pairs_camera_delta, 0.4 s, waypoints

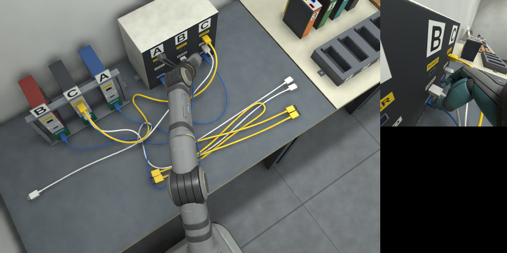R -13 -216 1200, -31 -9 95, 81 -55 21, 17, tips 14 19 104, 13 60 105, 6 36 59. Base. Camera 1127, 0 -38 -92

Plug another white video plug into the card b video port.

position x=+4 y=+2 z=-9 grip=-1 thumb thumb_x=-1 thumb_y=+0 thumb_z=+0 index index_x=-1 index_y=-1 index_z=+0 middle middle_x=+0 middle_y=+0 middle_z=+3 | base forward=+0 left=+0 turn_left=+0.0
